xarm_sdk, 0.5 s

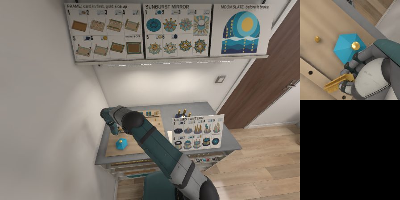R 484 446 939, 54 -2 -84, -84 -10 -54, 5, tips 15 36 123, 24 56 124, 6 56 124. Base. Camera 23 174 1706, 74 1 -68, 1 -100 0
arm.set_servo_cartesian([484.2, 446.2, 938.7, -147.3, -4.4, -85.7])
arm.set_gripper_position(46)
arm.move_thumb(15.2, 36.1, 123.0)
arm.move_index(23.7, 56.1, 124.4)
arm.move_middle(6.0, 56.4, 124.5)
base.move(0.0, 0.0, 0.0)

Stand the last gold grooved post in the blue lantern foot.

arm.set_servo_cartesian([481.7, 435.2, 964.2, -147.2, -4.4, -88.0])
arm.set_gripper_position(0)
arm.move_thumb(16.2, 44.7, 120.5)
arm.move_index(22.3, 49.5, 122.7)
arm.move_middle(6.0, 51.8, 122.6)
